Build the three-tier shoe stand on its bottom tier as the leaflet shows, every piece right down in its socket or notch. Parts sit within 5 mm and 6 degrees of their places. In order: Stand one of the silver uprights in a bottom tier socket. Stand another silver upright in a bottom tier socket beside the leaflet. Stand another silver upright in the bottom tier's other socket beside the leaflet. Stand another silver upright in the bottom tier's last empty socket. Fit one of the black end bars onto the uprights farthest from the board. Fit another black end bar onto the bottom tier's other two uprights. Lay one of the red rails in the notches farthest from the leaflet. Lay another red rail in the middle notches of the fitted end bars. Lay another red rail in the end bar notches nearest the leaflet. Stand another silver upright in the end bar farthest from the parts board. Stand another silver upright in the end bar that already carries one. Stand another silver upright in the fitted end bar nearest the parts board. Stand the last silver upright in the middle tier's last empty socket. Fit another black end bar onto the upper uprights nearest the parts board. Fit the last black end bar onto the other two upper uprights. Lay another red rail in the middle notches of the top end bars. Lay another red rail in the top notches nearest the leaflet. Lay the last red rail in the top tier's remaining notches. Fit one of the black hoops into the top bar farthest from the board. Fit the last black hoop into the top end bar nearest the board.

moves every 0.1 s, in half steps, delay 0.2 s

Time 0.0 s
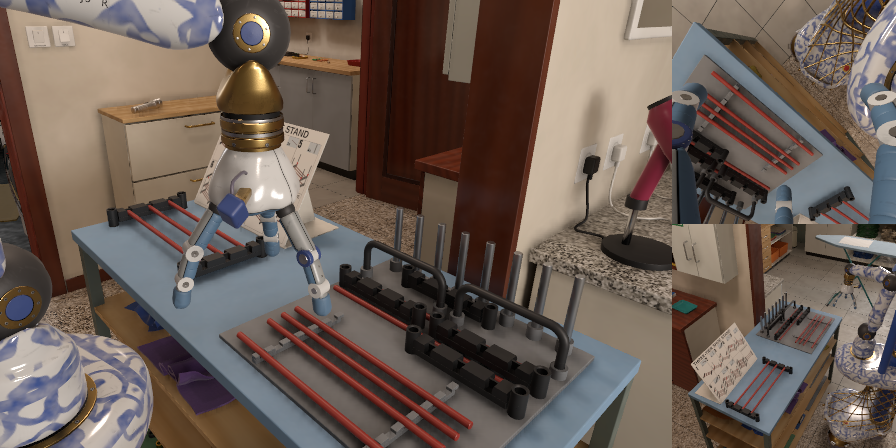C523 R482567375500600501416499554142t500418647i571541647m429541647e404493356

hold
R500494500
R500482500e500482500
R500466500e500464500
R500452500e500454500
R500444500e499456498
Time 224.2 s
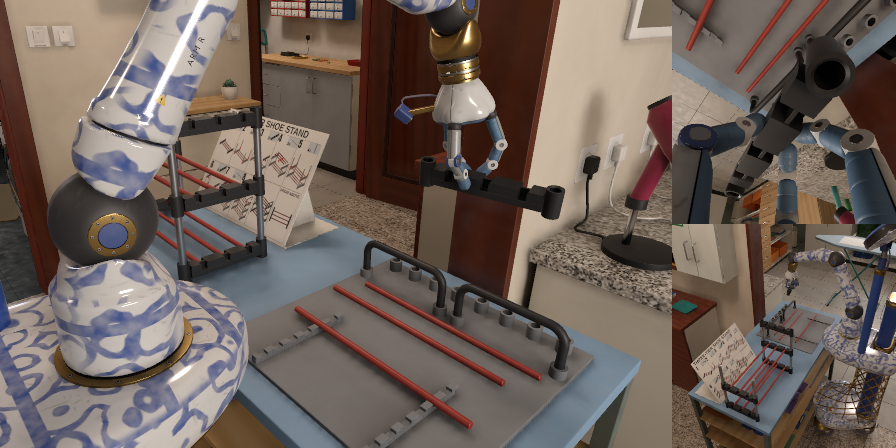C523 R554560451523597502556485581023t500473647i512511643m489511643e473481406

B500547500
B499551500
B499553499
B499555499
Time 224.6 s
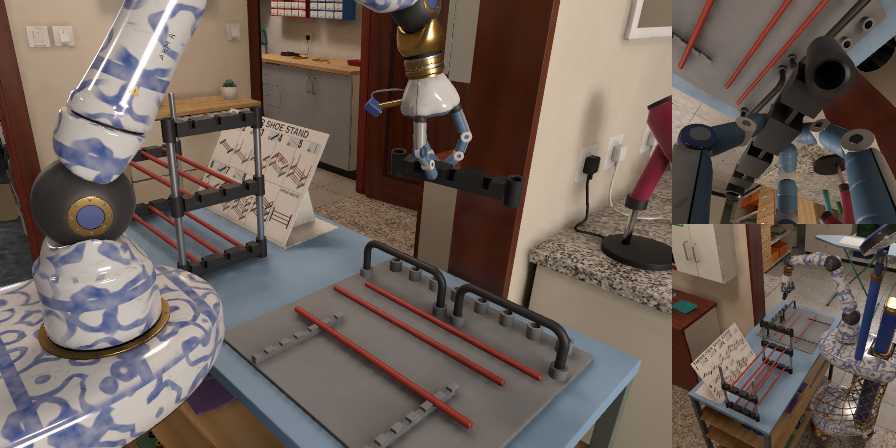C523 R542560463523597502556485581023t500473647i512511643m489511643e462481419

Ri497488496m505486494 B499557500
B499555500
B500554500
B500551500
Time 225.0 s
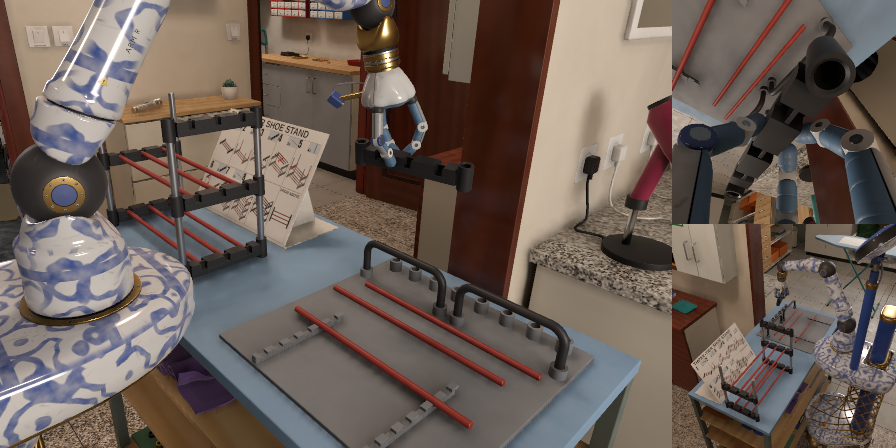C523 R527560480523597501556485581023t500473647i512511643m489511643e446481435

B500547499
B499544499
B499539500
B499533500
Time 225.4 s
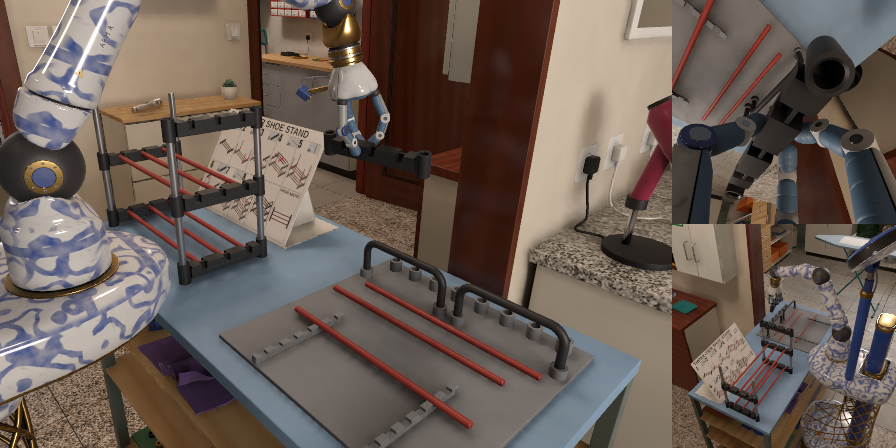C523 R513560495523597501557485581023t500473647i512511643m489511643e432481451

Rt500520491i498488497m504485495 B500526500
B500520500
B500512500
hold
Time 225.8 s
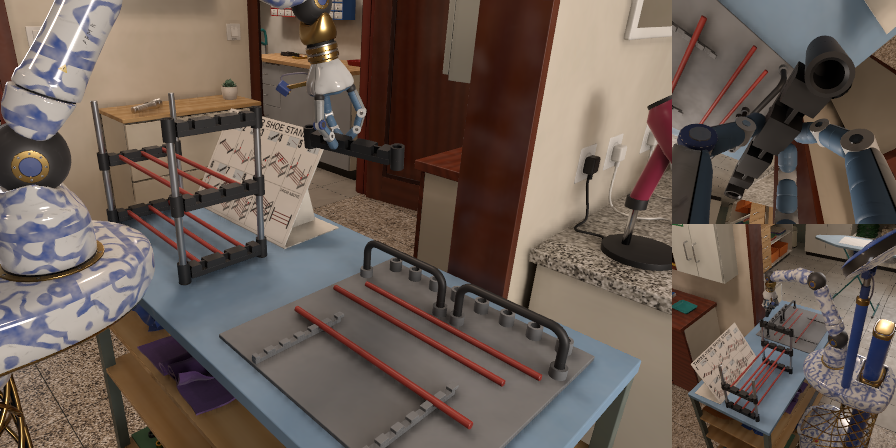C523 R503560506523597501557485581023t500473647i512511643m489511643e422481462

hold
hold
hold
R496496501500498500500
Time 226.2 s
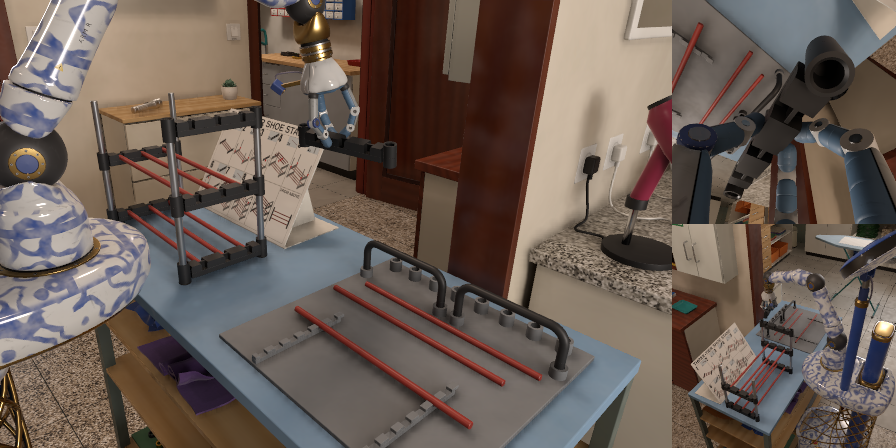C523 R501560508523597501557485581024t500473647i512510643m488510643e420481464

R491484503498492501500
R477466508498482501500
R456444520496474501500
R434426529496468501500i499488497m503486495
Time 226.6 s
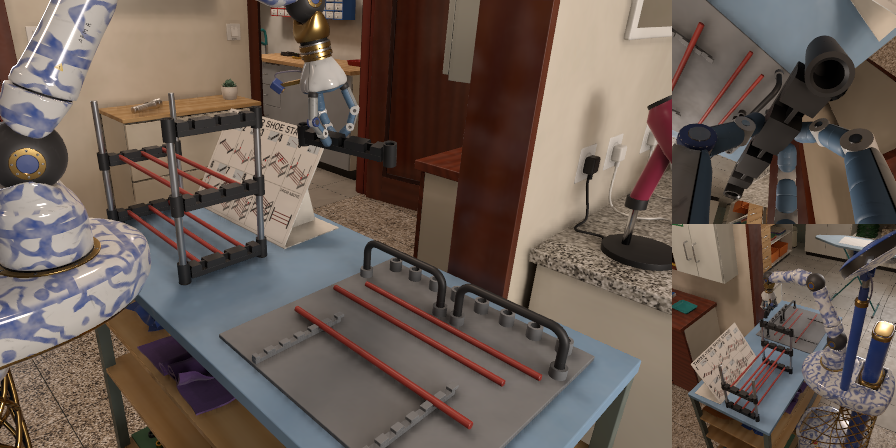C523 R500558508523597502555486583024t500472647i512510643m488510643e419481464

R420426538496464499500
R411436544496464499500
R404452548494464502500
R402466553494466502500
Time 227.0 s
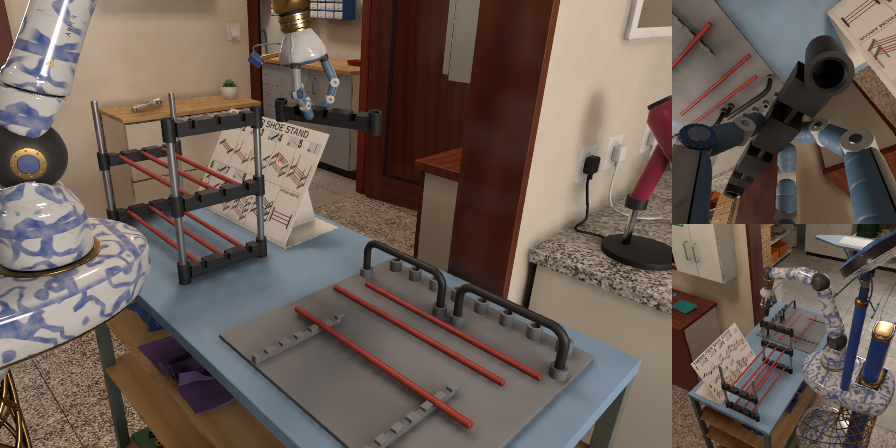C523 R488545514523597504535488593024t500472647i512510643m488510643e411477460

R401478558496468501500
R398488559496470501500
R400496558496470501500
R398502561497472499500
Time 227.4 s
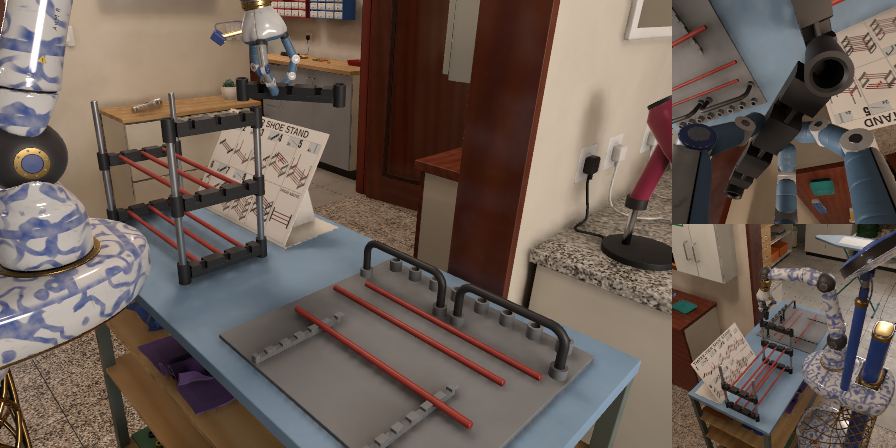C523 R468538524521597506512491599024t500472647i512510643m488510643e402474458

R398506561497472499500t500521491i500489497m503485495
R400508560498474501500
R400510560498476501500
R398512561498476501500
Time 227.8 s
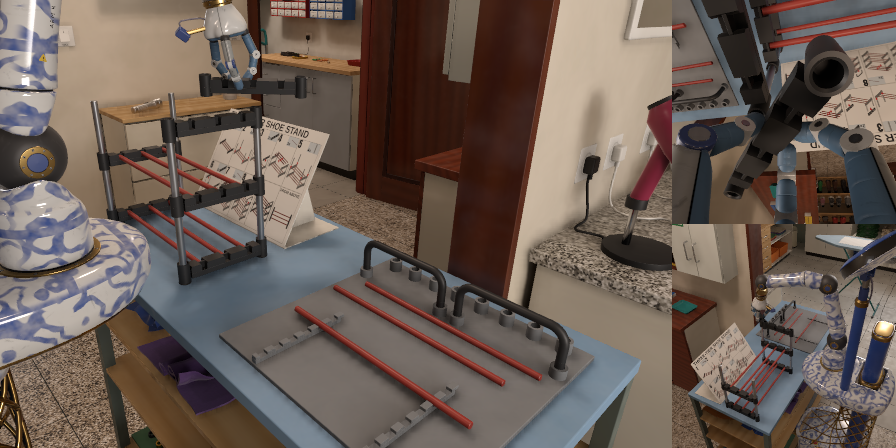C523 R446538536521597508491494599024t500472647i512510643m488510643e397473459

R400510560498478501500
R400512560497478499500
R400512560497478499500
R398512561500478500500
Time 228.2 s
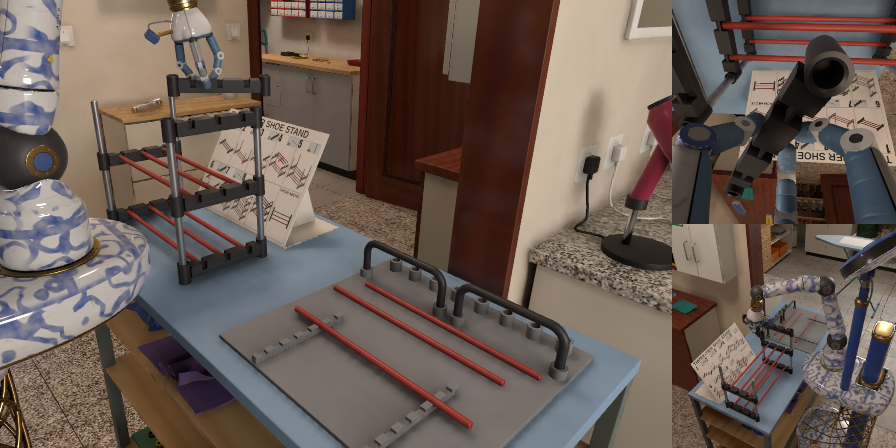C523 R425540549520598510474496597024t500472647i513510643m488510643e395474464

R398510561500480500500
R398510561499480498500
R398508561499480498500
R400508558499480498500
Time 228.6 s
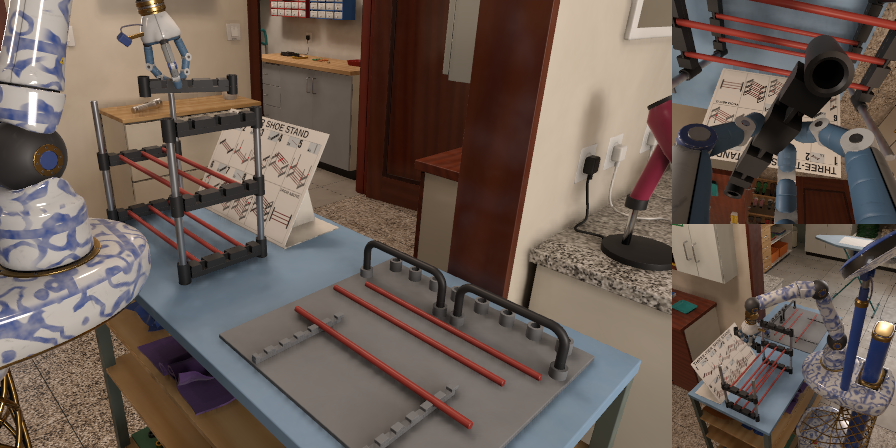C523 R404542561519598511460498592024t500472647i513510643m488510643e395477473

R400506558499480498500
R398506559499478498500
R408506553500480500500
R424504543500482500500i501488498
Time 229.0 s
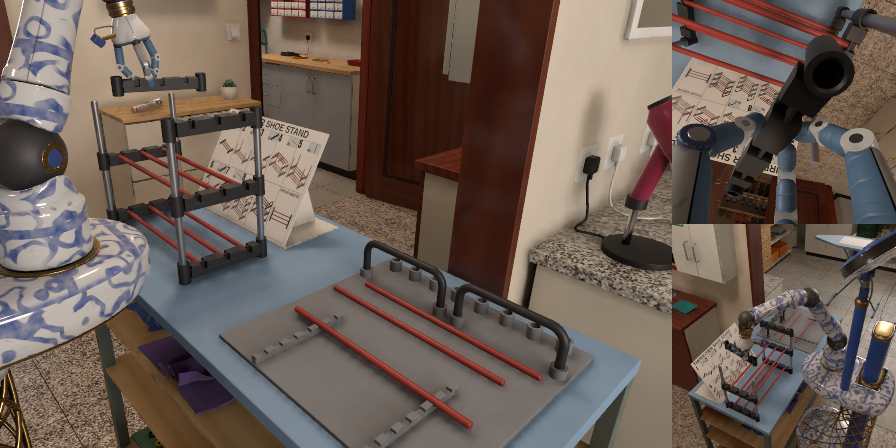C523 R383544573519597512447500585024t500472647i513510643m488510643e391483487

R447506529499484498500
R468508518501488497500
R486504507502492499500
hold
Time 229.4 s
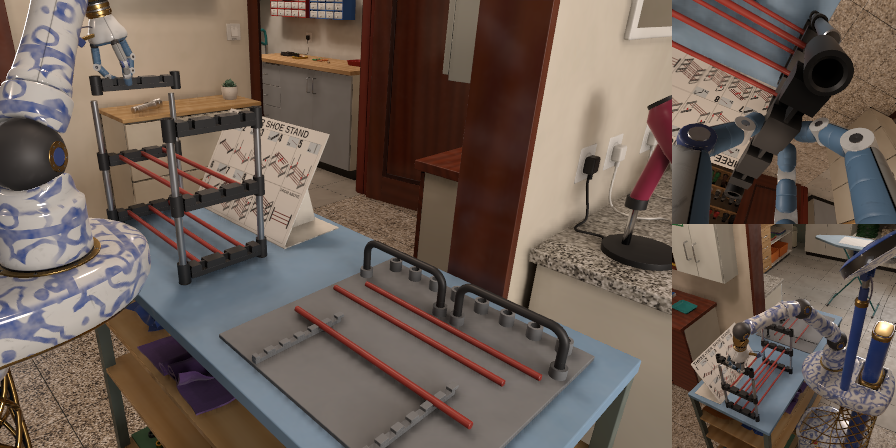C523 R367545583518598513437501577024t500472647i513510643m488510643e384492499

hold
hold
R501500496501502502500t500522490m502486495
R499500490501504504500
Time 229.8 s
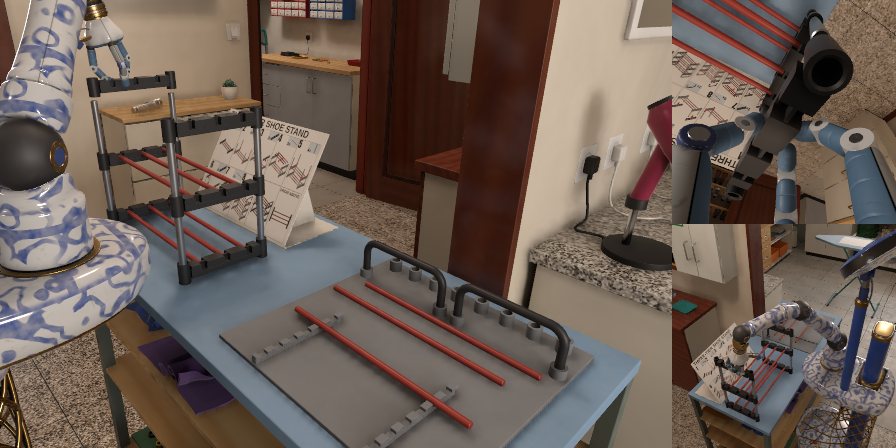C523 R365546584518597514434501575024t500472647i513510643m489510643e383492499

R498500488
R500504494
R499508498
R500512500
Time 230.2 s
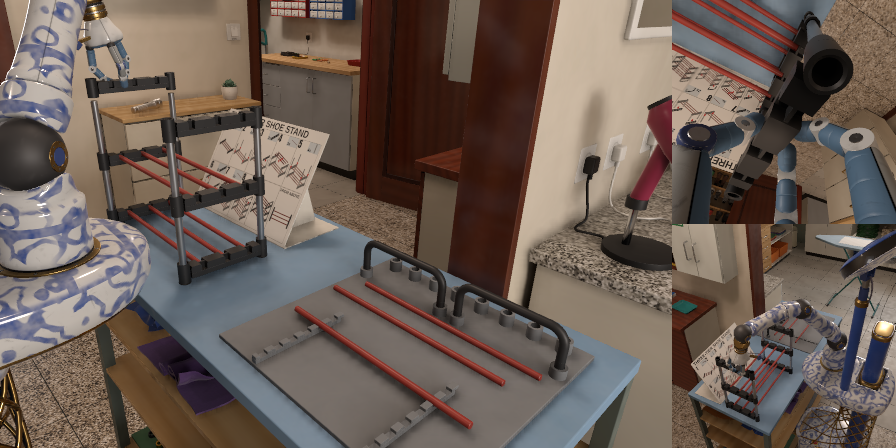C523 R365546582516598515435500576024t500472647i513510643m488510643e384491498

R502510499
R502510499
R500512500
R500512500
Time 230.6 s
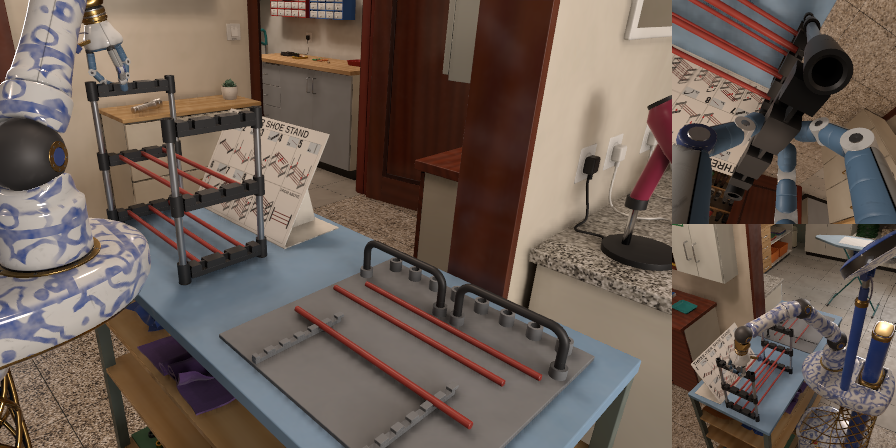C523 R365548582516598514435500576024t500472647i513510643m488510643e384491498

R502510499
R502510499
R499510498
R499512498
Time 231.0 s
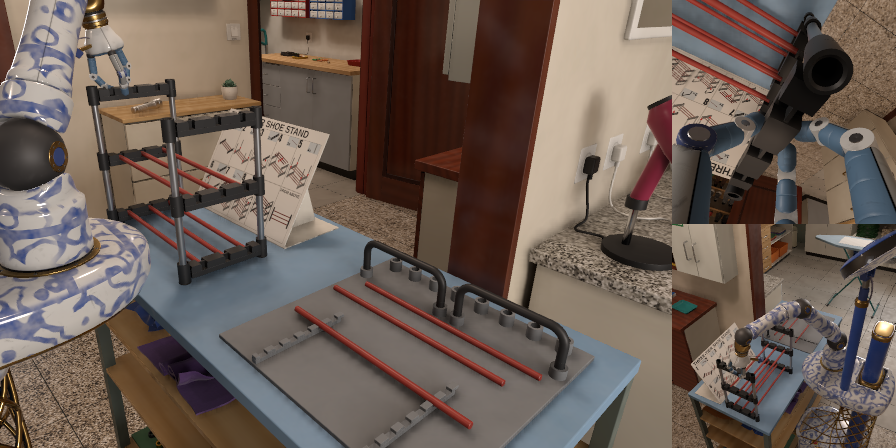C523 R365551582516598514435500576024t500472647i513510643m488510643e384491498

R500510500
hold
hold
R500500500i500489497m501486496
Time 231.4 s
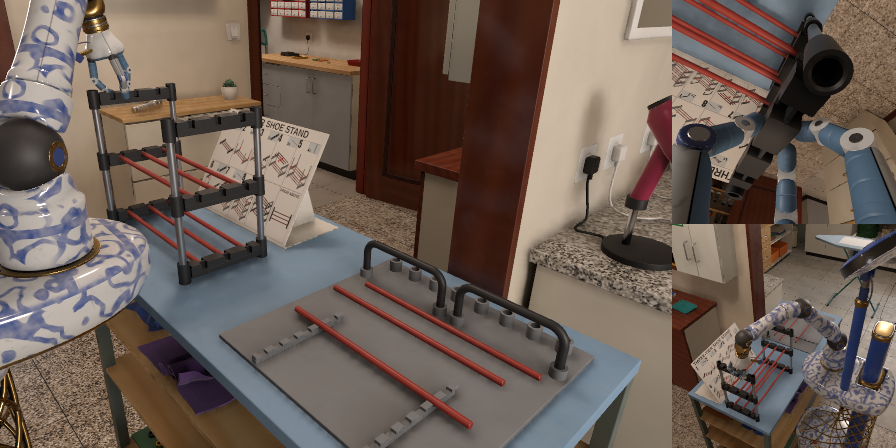C523 R365553582516598515435500576024t500472647i513510643m488510643e385491498

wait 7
Rt500520491i498493498m503490497
Rt500509497i499496499m501496499
Rt500499500i501500500m499500500
Rm499500500
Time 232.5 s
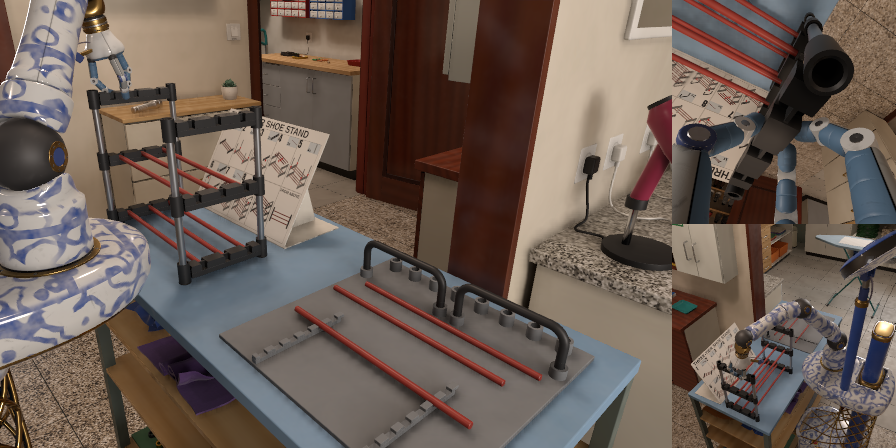C523 R365553582517598514435500576024t500472647i513510643m488510643e384491498

Rt500498500i502500500m498500500
Rt500499500i503501500m497500500
Rt500497499i505502500m496501500
Rt500491499i514506502m484507502
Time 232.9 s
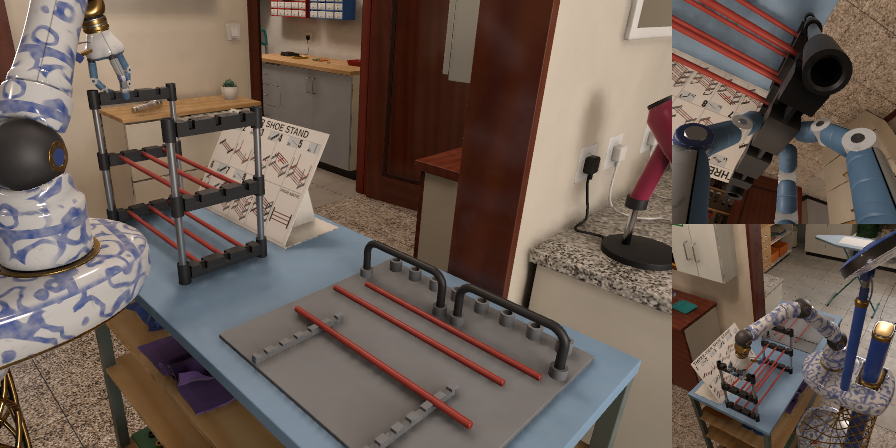C523 R365553582517598514435500576028t500469647i514511643m488512643e384491498

Rt500491499i515506503m483507503
Rt500495500i512505503
R500498500t500501501i507503502
R499486498t500502500m497501501
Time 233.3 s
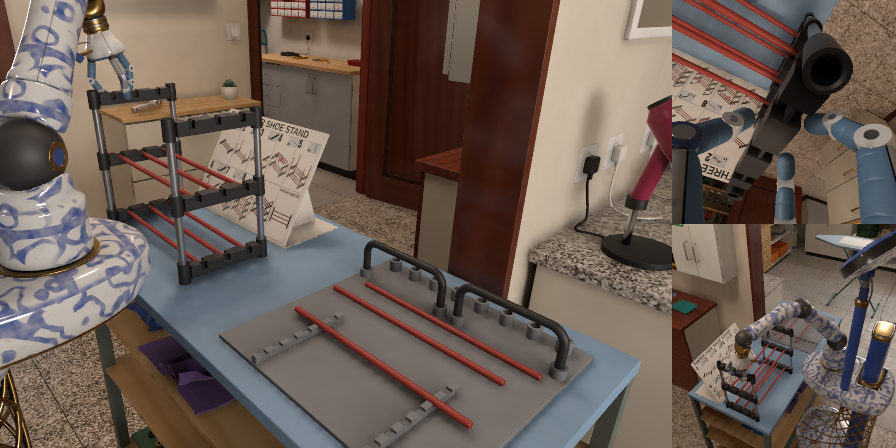C523 R365553582517598514435500576052t500461646i527516645m473517645e384491498

R497468497t500501500i500499500m499499501
R504454492501504502500t500505500i496497500m503497501
R519452487501508502500t500510500m504497500
R550454478503514503500t500505500i496498500m505497500
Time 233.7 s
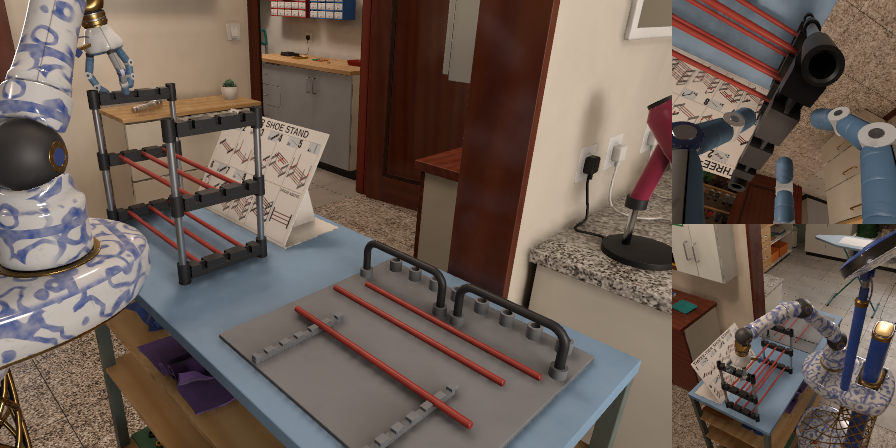C523 R364549582516598515435499576057t500463647i531518647m469518647e384491497

R578460469503520503500t500505500i496498500m505497500
R599462461503524503500t500502499i498499499m503498499
R604466458501524504500t500507498i492496497m508496497
R603470456502522506500t500502500i498499500m502499500
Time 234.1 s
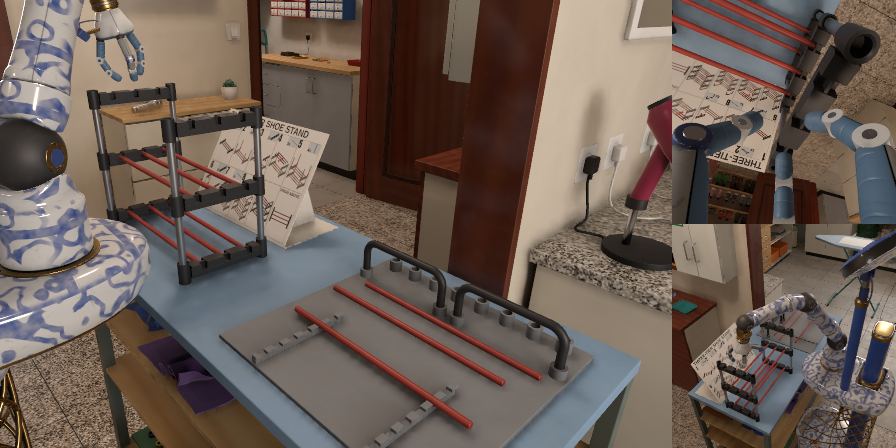C523 R376540577516598515445496583043t500470647i526515646m474515647e388486491

R603474456504522505500t500504499i494497499m507496498
R604478453503522503500t500498501i503502502m498501501
R604482451501522504500t500499501i502501501m498501501
R605486449501524504500
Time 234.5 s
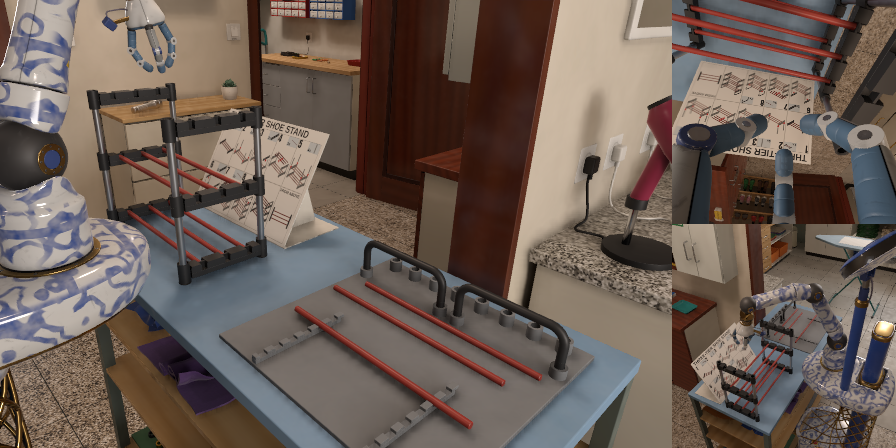C523 R398534568515598515459492591033t500475646i521512645m480512645e394479479

R605490449503524503500
R602496447503524503500
R602500446501524504500
R601504444501524504500
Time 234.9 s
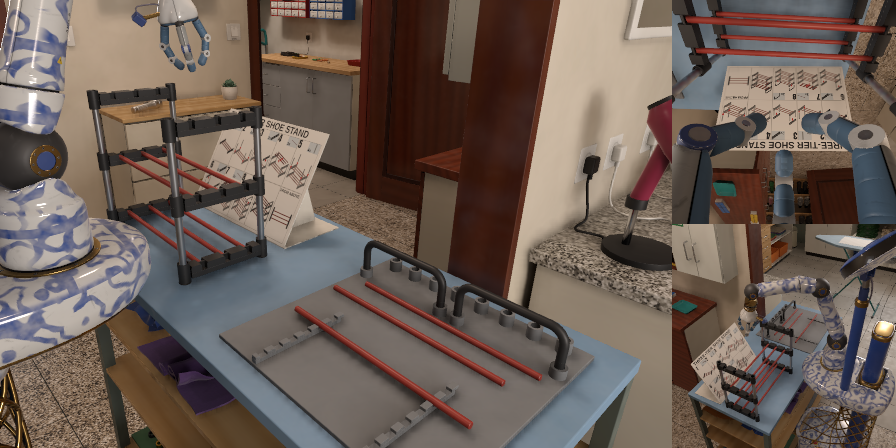C523 R419532557515598515475489596038t500473647i523514646m477513647e397476469

R601510444503524503500
R599516442503524501500
R596520441501524502500
R595524439501524504500
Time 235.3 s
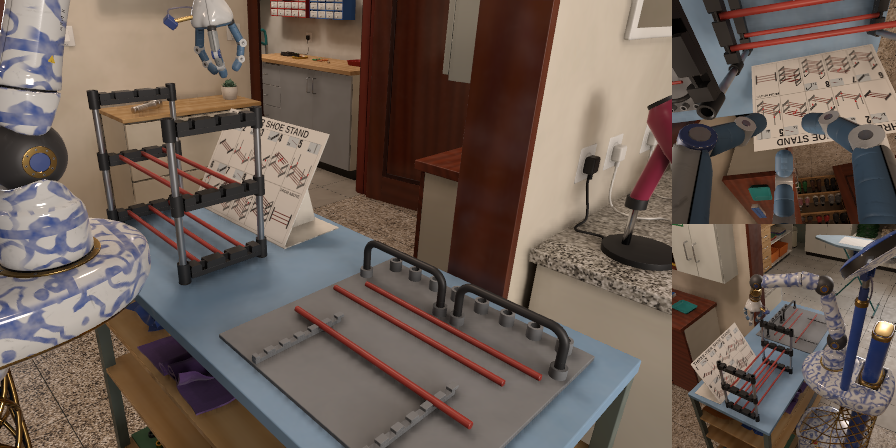C523 R441533546514598515492486599038t500473647i523514646m477513647e399474463

R593528440503522503500
R593534438503524503500
R592538441503524503500
R590542441503522501500
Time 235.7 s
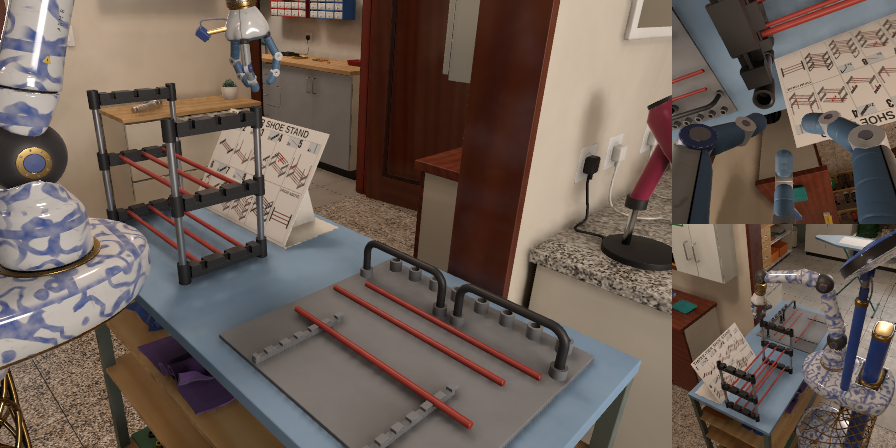C523 R461539534514598514509484598038t500473647i523514646m477513647e403474461

R587544440503522501500
R585548439501522504500
R583552439501522504500
R581556442503520501500
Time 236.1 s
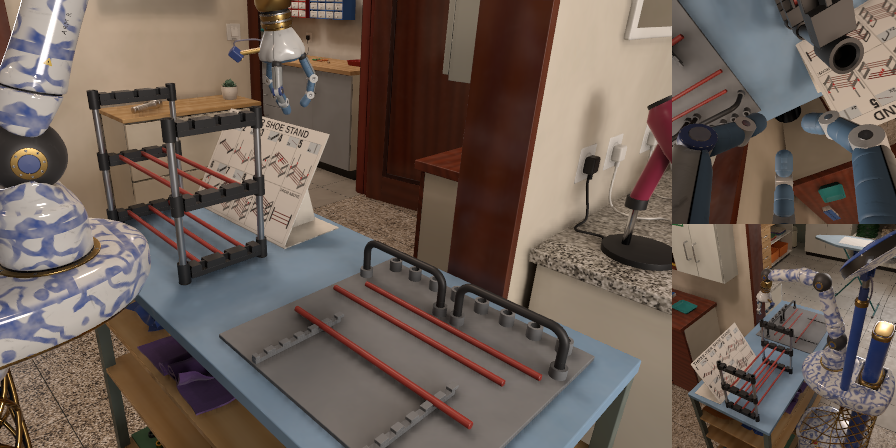C523 R479548522514598514526483595038t500473647i523514646m477513647e409476460

R581558442503520501500
R580560443503520501500
R576562444503520501500
R576564444503520501500
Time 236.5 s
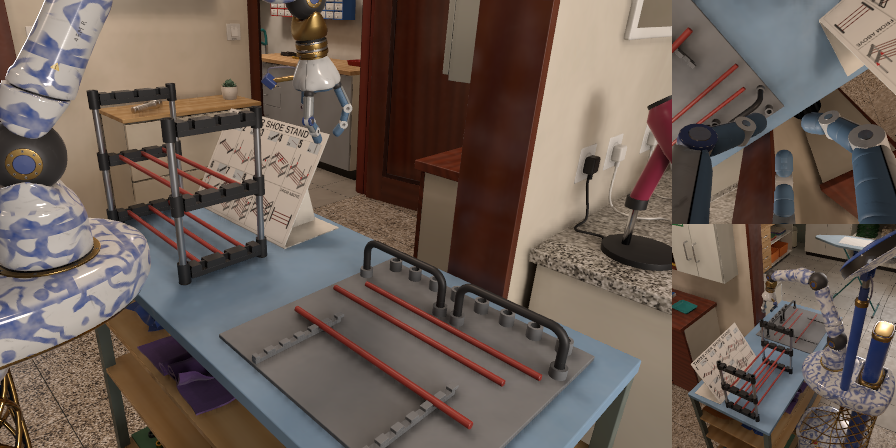C523 R497560510513598514540482590038t500473647i523514646m477513647e419480461

R576566446503520501500
R573570449503520501500
R570574450501520502500
R568574453501518502500
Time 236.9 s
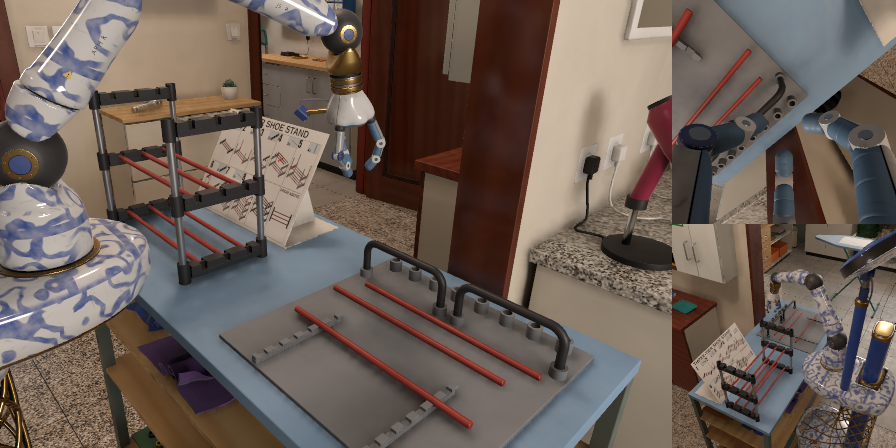C523 R513574498512598514553482583038t500473647i523514646m477513647e432487461

R569580455503518501500
R565582461502518499500
R560588466502518499500
R545578478502516499500
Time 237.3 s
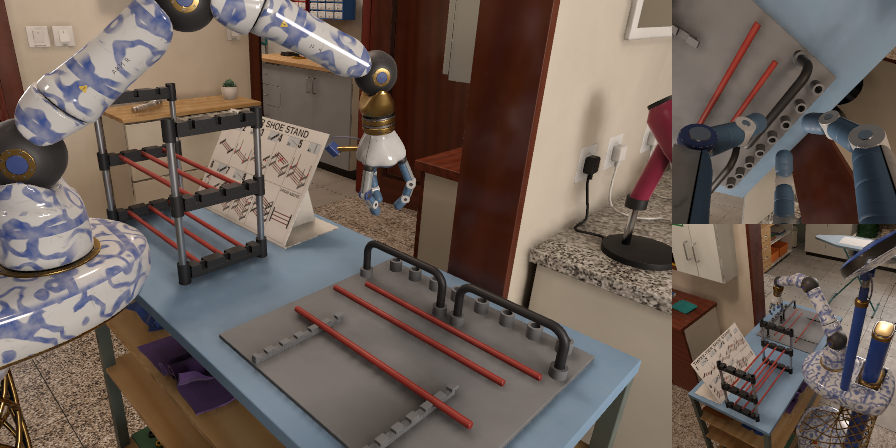C523 R527590489512598513564482575038t500473647i523514646m477513647e445498460

R526562489502512499500
R512536498502508499500
R504516501
hold
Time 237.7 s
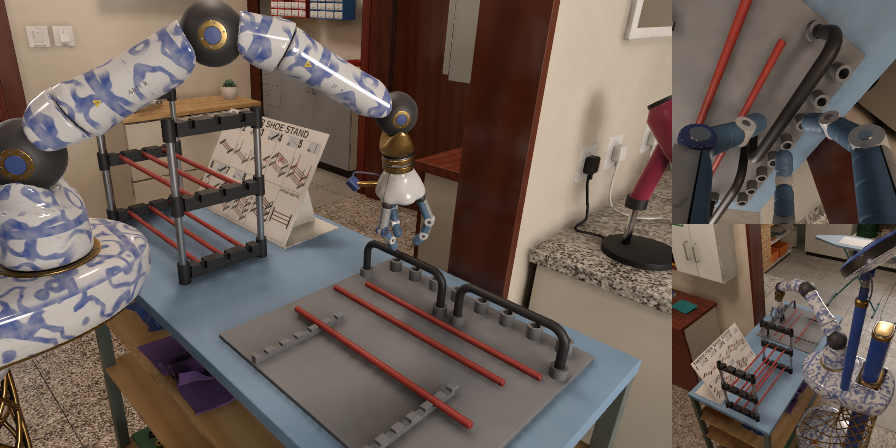C523 R536605484512598513572482567038t500473647i523514646m477513647e455511459

hold
hold
hold
R506516511
R512534521
